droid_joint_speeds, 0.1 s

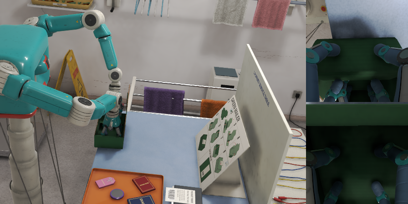R joints 69 23 -81 79 74 -76 -61, 451 -59 15, 0 0 -100, -67 75 0, 67, tips 0 -40 123, 40 0 123, 0 41 123, -41 0 123. L joints 113 16 -147 89 12 19 43, 452 68 58, -1 -30 -95, 76 62 -20, 67, tips 0 40 123, 39 0 123, 0 -40 123, -40 0 124. Torso joints 559. Base. Camera 481 -1591 1087, 9 87 -49, 99 -5 9

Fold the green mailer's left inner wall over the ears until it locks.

[0.01, 0.02, 0.01, 0.03, 0.01, -0.01, 0.01, 0.42, 0.000, 0.000, 0.000, 0.000, 0.000, 0.000, 0.000, 0.000, 0.000, 0.000, 0.000, 0.000, -0.09, 0.19, 0.24, 0.02, -0.88, 0.01, 0.71, 0.48, 0.000, 0.000, 0.000, 0.000, 0.000, 0.000, 0.000, 0.000, 0.000, 0.000, 0.000, 0.000, -0.009, 0.000, 0.000, 0.00]
